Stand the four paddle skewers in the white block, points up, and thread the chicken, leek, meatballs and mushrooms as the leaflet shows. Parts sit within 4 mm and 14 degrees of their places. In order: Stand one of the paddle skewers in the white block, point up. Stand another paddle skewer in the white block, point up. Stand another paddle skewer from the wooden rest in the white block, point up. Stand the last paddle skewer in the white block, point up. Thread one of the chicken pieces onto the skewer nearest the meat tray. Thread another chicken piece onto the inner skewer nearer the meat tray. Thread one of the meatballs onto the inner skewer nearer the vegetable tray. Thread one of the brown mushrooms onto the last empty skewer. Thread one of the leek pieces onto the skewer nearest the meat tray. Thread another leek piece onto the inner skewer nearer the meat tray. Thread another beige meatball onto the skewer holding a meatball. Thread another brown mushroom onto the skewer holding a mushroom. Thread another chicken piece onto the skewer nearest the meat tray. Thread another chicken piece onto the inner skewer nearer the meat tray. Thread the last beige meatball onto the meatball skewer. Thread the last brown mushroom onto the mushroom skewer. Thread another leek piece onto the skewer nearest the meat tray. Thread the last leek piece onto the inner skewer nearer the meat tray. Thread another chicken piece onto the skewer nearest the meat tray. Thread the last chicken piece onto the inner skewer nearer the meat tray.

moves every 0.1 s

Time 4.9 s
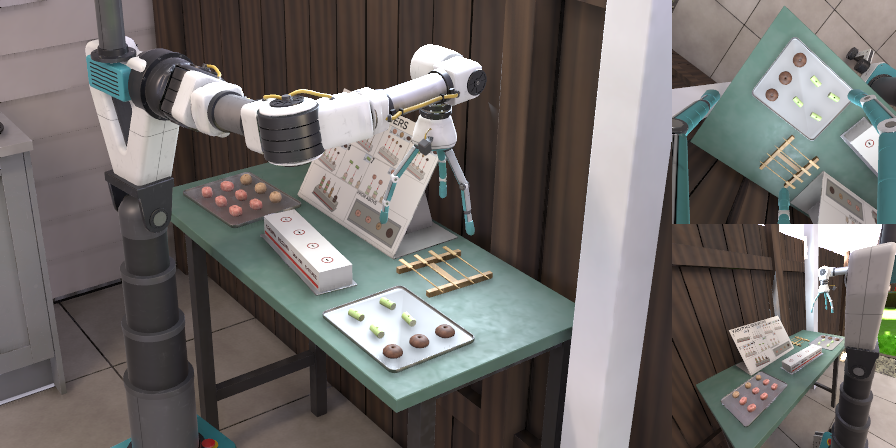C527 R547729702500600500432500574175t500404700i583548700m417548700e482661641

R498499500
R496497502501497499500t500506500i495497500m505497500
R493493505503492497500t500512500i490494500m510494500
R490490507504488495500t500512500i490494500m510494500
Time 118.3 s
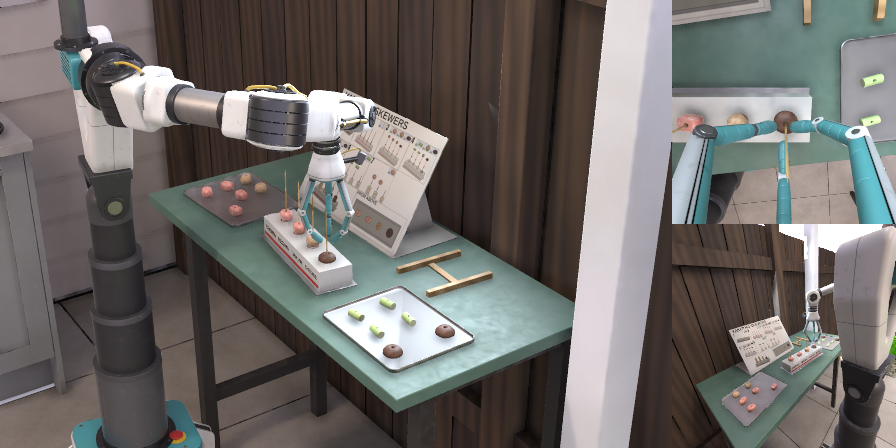C527 R495770753499600500493500400020t500483698i513508697m486508698e475668671

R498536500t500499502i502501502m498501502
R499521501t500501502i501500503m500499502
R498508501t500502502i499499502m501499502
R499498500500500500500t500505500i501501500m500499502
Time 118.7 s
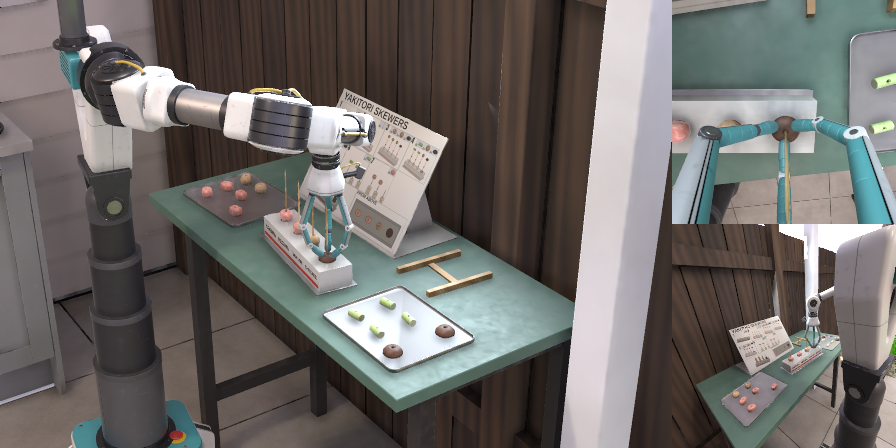C527 R495776753500600500493500400018t500485700i515508700m487508698e477670673

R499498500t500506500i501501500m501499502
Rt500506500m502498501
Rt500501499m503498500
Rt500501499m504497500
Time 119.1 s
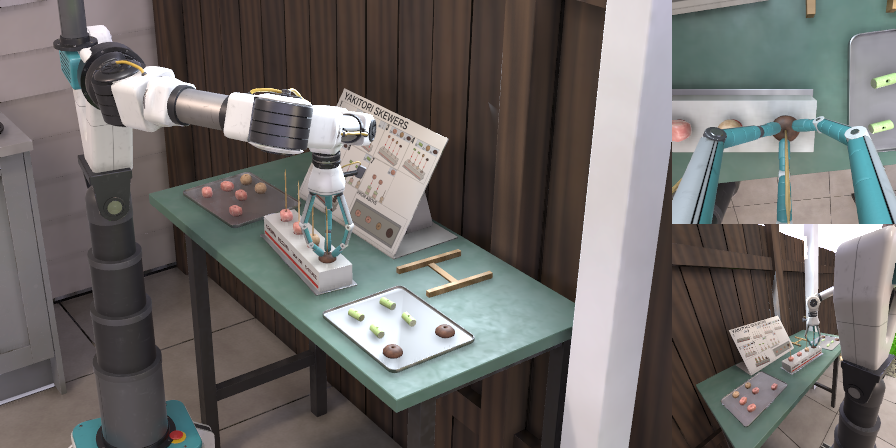C527 R495776753499600500493500400017t500488700i516509700m488508699e476670673

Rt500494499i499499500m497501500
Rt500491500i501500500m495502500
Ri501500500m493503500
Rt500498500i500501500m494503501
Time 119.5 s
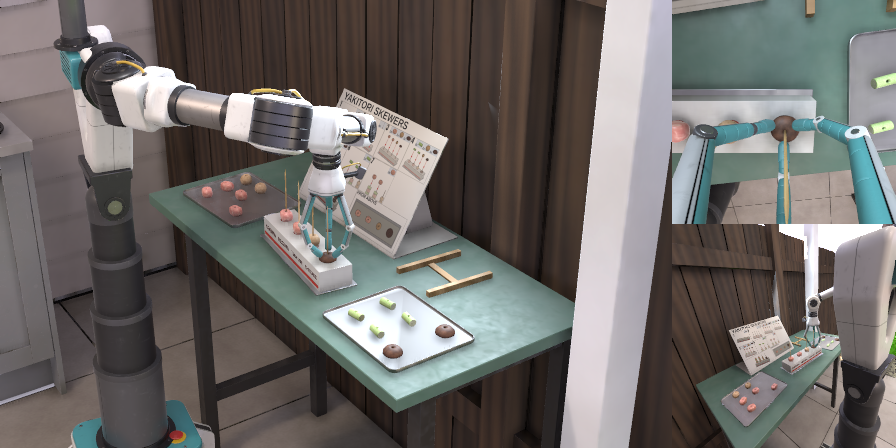C527 R495776752499600500493500400025t500480699i516509700m484509699e476670673

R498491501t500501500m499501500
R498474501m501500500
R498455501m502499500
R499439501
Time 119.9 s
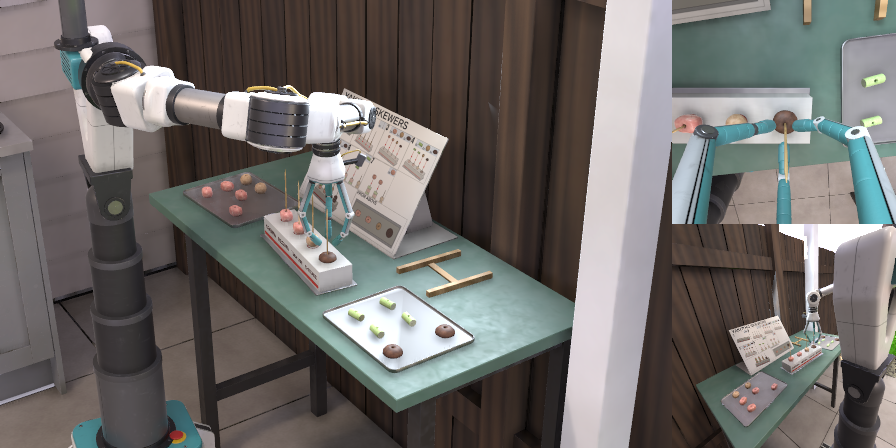C527 R495769753500600500493500400025t500481699i516510700m483510699e475668671

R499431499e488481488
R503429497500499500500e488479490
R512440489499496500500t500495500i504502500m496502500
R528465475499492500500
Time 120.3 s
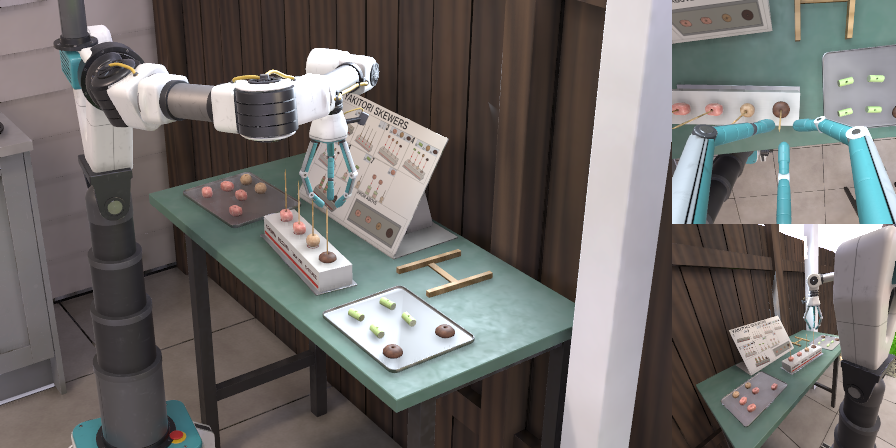C527 R497745751500600500495500400027t500480699i517510700m483510700e471661667

R540494464500489500500m497502500
R544521461500489500500
R541540464500490500500
R535552470499492499500
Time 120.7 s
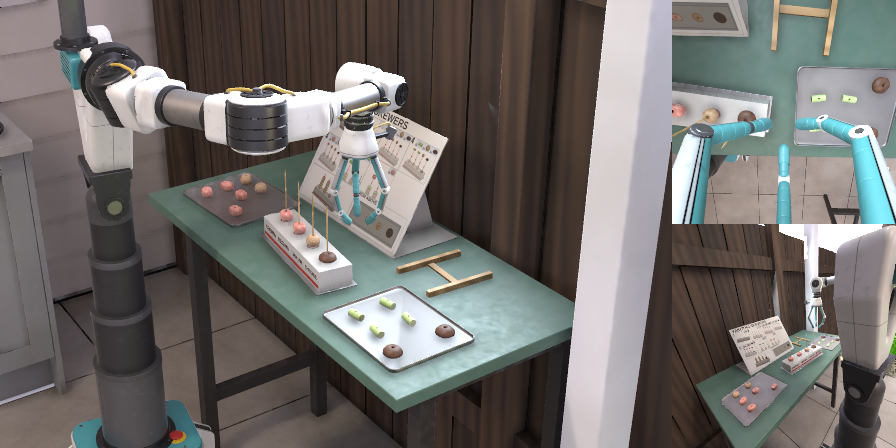C527 R514751737499600500509500400034t500476699i520512700m480512700e467665662

R530558474499493499500e501515499
R528560475500494499500e504513503
R526557476500494499500
R523551479500495499500
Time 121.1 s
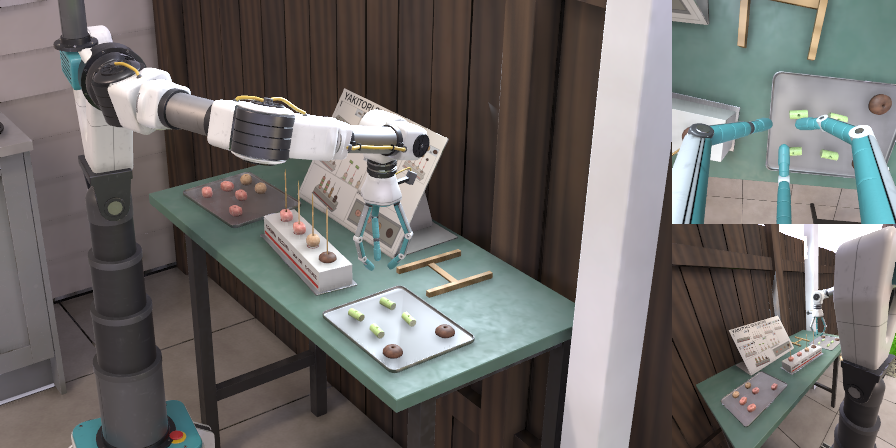C527 R523770729499600500516500401034t500476699i520512700m480512700e469670664

R518539484500496498500
R510522491
hold
hold
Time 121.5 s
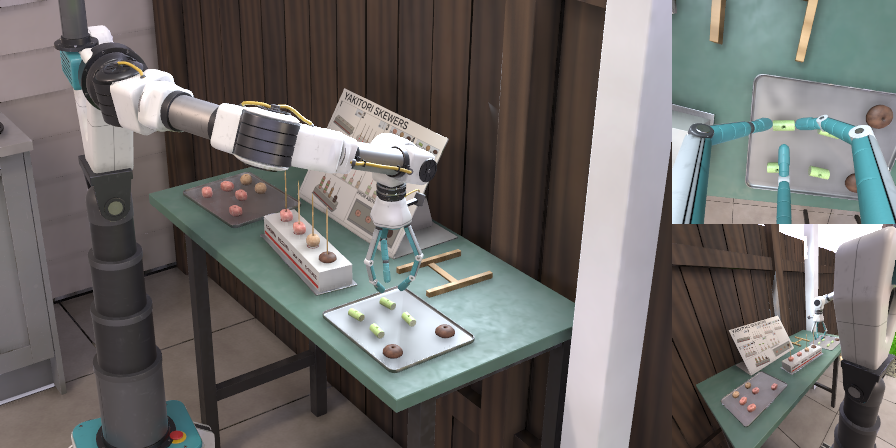C527 R528781724500600500520500402034t500476699i520512700m480512700e471673665

hold
hold
R498512502500500500500
R497525502
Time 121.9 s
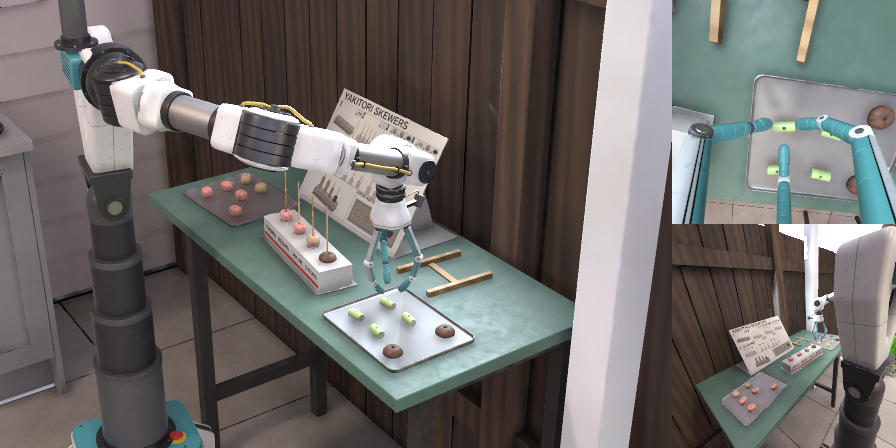C527 R528782724501600500520500402034t500476699i520512700m480512700e471674665

R497531502
R498525501500500500500
R498514501
hold
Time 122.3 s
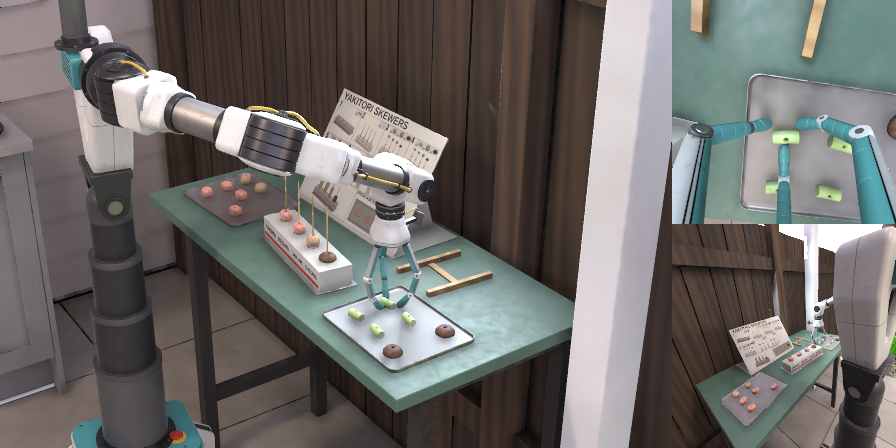C527 R528792725500600500520500402034t500476699i520512699m480512700e473677668

hold
Rt500503500i498498500m502499500
Rt500505500i496497500m504497500
Rt500505500
Rt500505500i496498500m504497500
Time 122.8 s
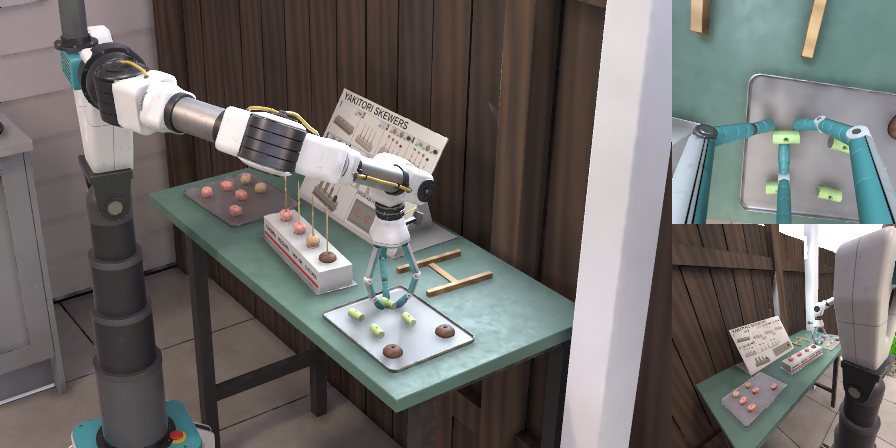C527 R528792725500600500520500402026t500481699i517510699m483510699e473677668

Rt500505500i496498500m504498500
Rt500501500i496498500m501500500
Rt500499500i496497500
Rt500504499i497499499m504497499
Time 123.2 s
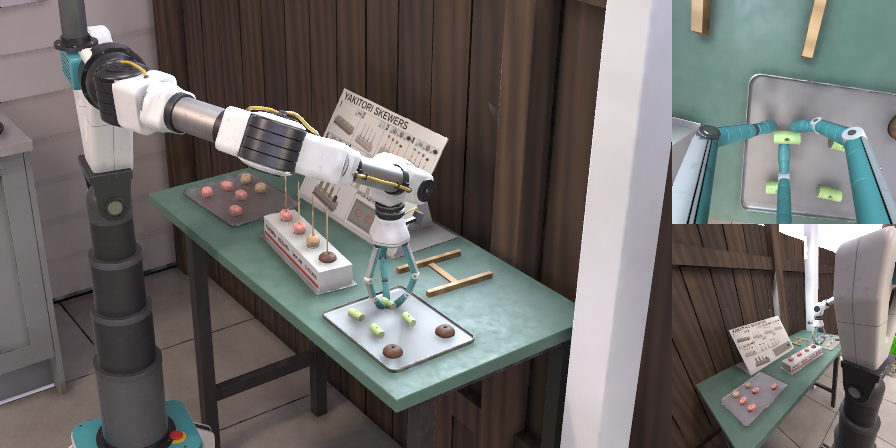C527 R528792725500600500520500402022t500483700i514508700m483510700e473677668

Rt500509497i494497497m510494497
Rt500508498i493496497
Ri494497498
Ri496500499
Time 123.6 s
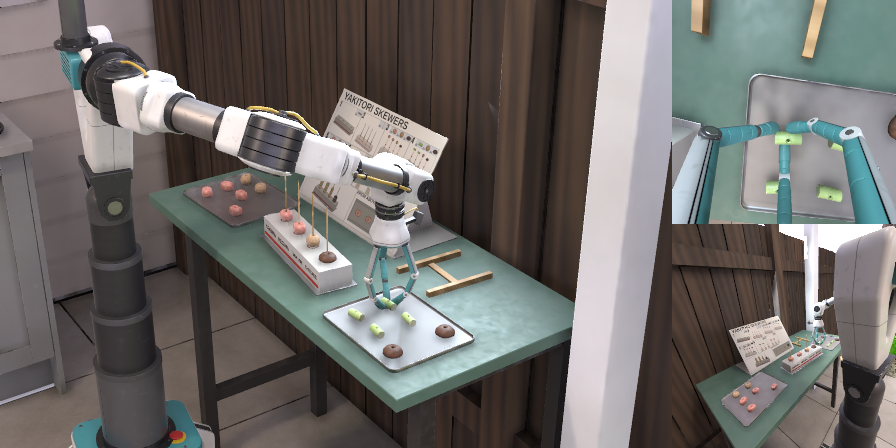C527 R528792725500600500520500402016t500486699i510504698m484510700e473677668

Ri497503500
Rm509493497
hold
hold
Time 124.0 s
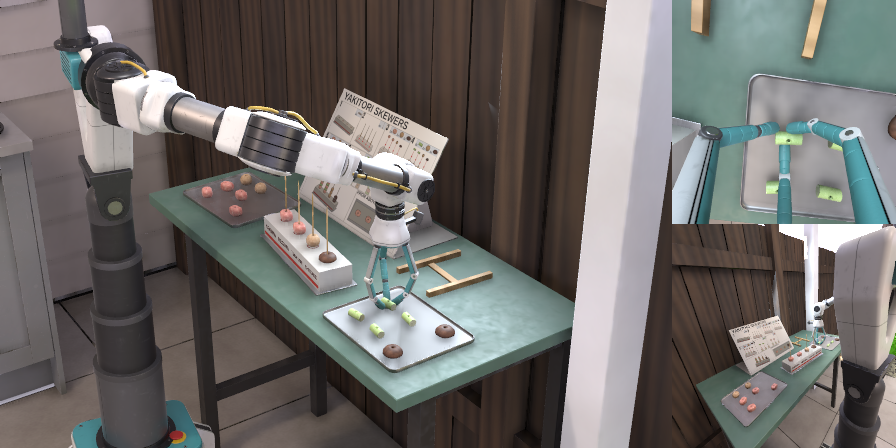C527 R528792725500600500520500402016t500486699i510504698m484510700e473677668

R497484501
R494467503500501500500i496503500m509492497
R489449512500503500500e491484491
R482440522500505500500e494481494
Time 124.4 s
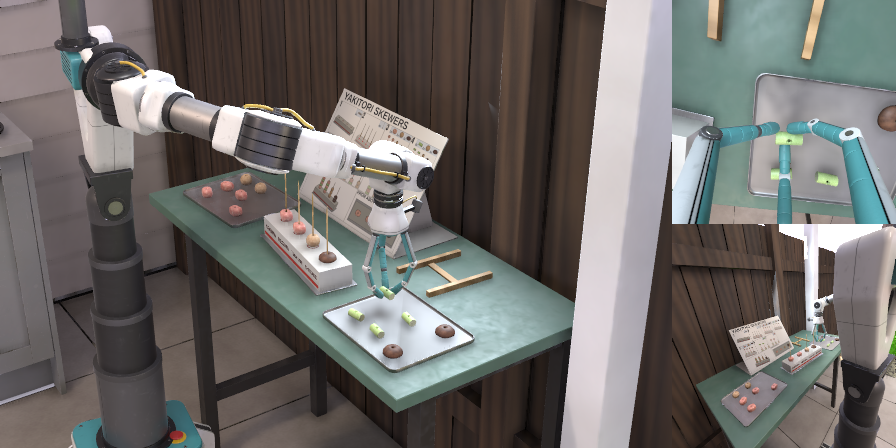C527 R526783726500600500518500402016t500487699i510505699m484511700e471674665

R478435530500506500500
R476435532500507500500
R475435532500508501500
R474436533499508501500
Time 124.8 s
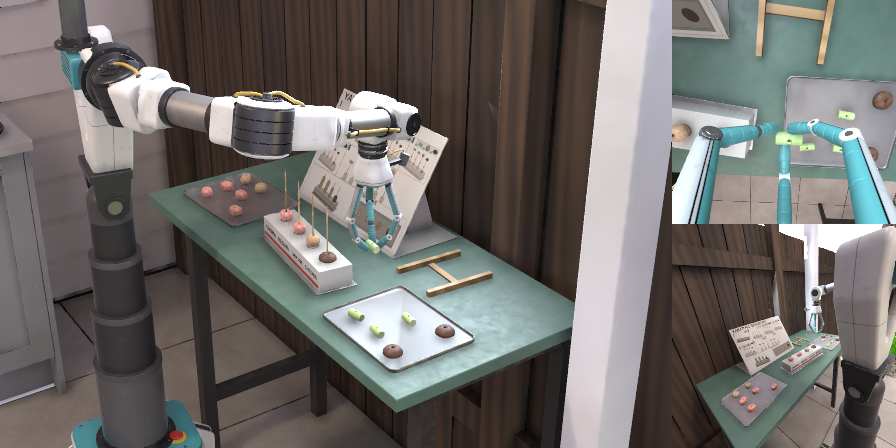C527 R519760737501600501510500400016t500487699i509506699m483511700e469667664

R471441539499507501500e507480511
R467449544500506501500e510477517
R462465551500505501500
R458480556500504500500
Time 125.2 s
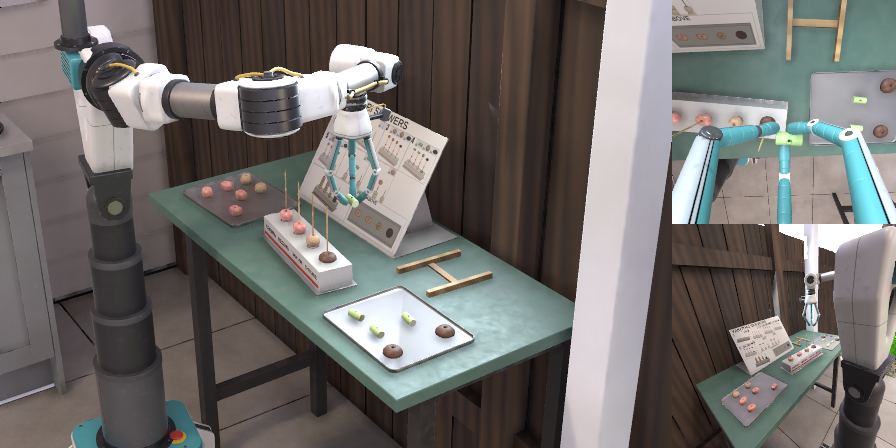C527 R508741752500600500502500400016t500487699i509506699m483511700e473659670

R455492560500503500500
R454497561500503501500
R453499561500503501500e523486548
R453499561e521485552
